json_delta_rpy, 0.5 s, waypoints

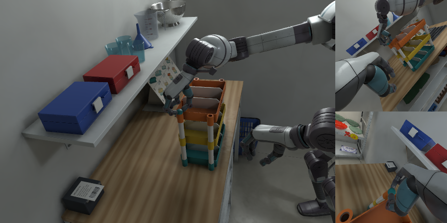R 863 104 299, 0 -1 -100, 94 34 0, 9, tips 24 37 133, 27 76 136, 9 56 79. L 629 370 271, 22 -12 -97, -74 63 -25, 20, tips 22 -38 153, 34 -78 154, 9 -78 154. Base. Camera 870 963 883, 4 -83 -55, -99 3 -12

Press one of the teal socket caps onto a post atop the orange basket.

{"right": {"rotation": {"roll": -0.3, "pitch": -0.3, "yaw": 0.3}, "grip": 0.00, "thumb": {"thumb_x": -1.0, "thumb_y": 0.0, "thumb_z": 0.0}, "index": {"index_x": 0.0, "index_y": -1.0, "index_z": 0.0}, "middle": {"middle_x": 0.0, "middle_y": -0.5, "middle_z": -0.3}}, "left": {"position": {"x": 0.5, "y": 0.1, "z": 0.8}, "rotation": {"roll": -0.3, "pitch": 0.0, "yaw": 0.1}, "grip": 0.18, "thumb": {"thumb_x": 0.0, "thumb_y": -0.1, "thumb_z": 0.0}, "index": {"index_x": 0.0, "index_y": -1.0, "index_z": 0.0}, "middle": {"middle_x": 0.0, "middle_y": 0.1, "middle_z": 0.0}}, "base": {"forward": 1.0, "left": -0.1, "turn_left": 0.0}}
